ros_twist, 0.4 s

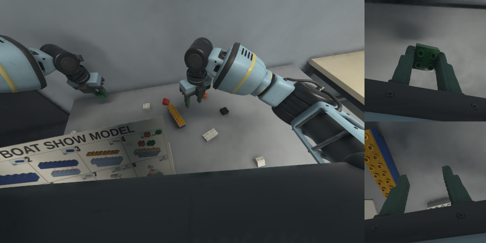R 537 -78 94, 0 0 -100, 42 -91 0, 50. L 635 352 77, 25 0 -97, -2 -100 0, 31. Base. Head -4 58. Camera 188 -5 501, 53 -4 -85, -7 -100 0

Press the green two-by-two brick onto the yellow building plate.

right_twist: {linear: {x: 0.068, y: -0.233, z: -0.019}, angular: {x: 0.00, y: 0.00, z: 0.00}}
right_gripper: {position: 0.050}
left_twist: {linear: {x: -0.042, y: -0.253, z: 0.056}, angular: {x: -0.01, y: 0.02, z: 0.31}}
left_gripper: {position: 0.000}
cmd_vel: {linear: {x: 0.000, y: 0.000}, angular: {z: 0.000}}
head: {pan: 0.00, tilt: 0.00}
